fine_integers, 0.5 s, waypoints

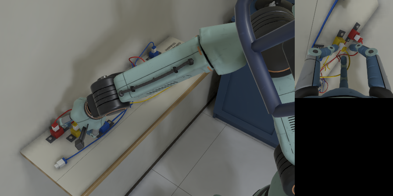R 549 184 57, 61 -6 -79, 79 -6 61, 34, tips 0 -25 146, 22 13 147, -22 13 147. Base. Camera 65 558 728, 39 -60 -70, -84 -55 0
54865,18428,5695,19048,17595,5890,3416,0,-2456,14629,2181,1264,14669,-2216,1254,14685,0,0,0

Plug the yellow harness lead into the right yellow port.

47785,16880,9580,17976,18977,4770,3352,0,-2462,14627,2206,1278,14610,-2232,1230,14647,6,1,0
